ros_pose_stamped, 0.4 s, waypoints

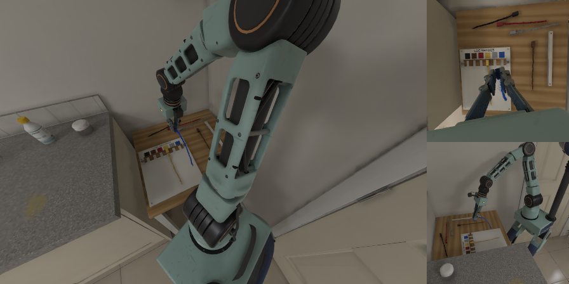R 434 -202 223, 31 -6 -95, -19 -98 -1, 13. Base. Camera -32 75 692, 41 -51 -76, -78 -63 0
pose: {position: {x: 0.4343, y: -0.2015, z: 0.2229}, orientation: {x: 0.982, y: -0.094, z: 0.161, w: 0.013}}
gripper: {position: 0.0129}
base: {forward: 0.0000, left: 0.0000, turn_left: 0.000}

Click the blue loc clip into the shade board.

pose: {position: {x: 0.4441, y: -0.2111, z: 0.1010}, orientation: {x: 0.946, y: -0.198, z: 0.254, w: 0.050}}
gripper: {position: 0.0002}
base: {forward: 0.0000, left: 0.0002, turn_left: 0.000}
